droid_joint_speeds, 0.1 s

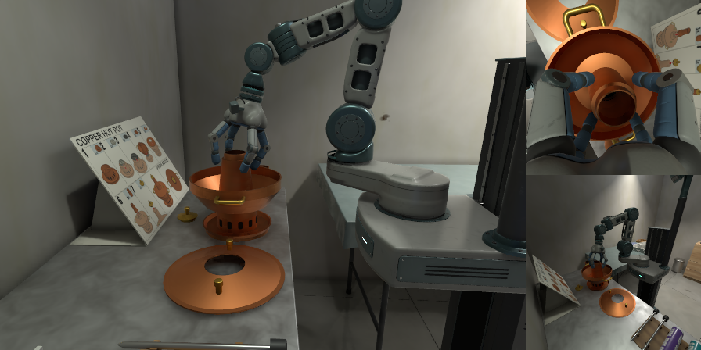R joints 41 -28 -16 135 -14 49 57, 472 -112 1005, 23 12 -97, 53 -85 2, 87, tips 0 -53 157, 53 0 157, 0 53 157, -54 0 157. Torso joints 590. Base. Camera 328 739 1223, 8 -96 -28, -100 -9 0

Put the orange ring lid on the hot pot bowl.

[0.00, 0.06, -0.17, -0.43, -0.26, 0.59, 0.26, 0.47, 0.000, 0.033, 0.004, -0.032, 0.000, -0.004, 0.000, -0.033, 0.000, 0.029, 0.000, 0.000, 0.000, 0.000, 0.000, 0.00]
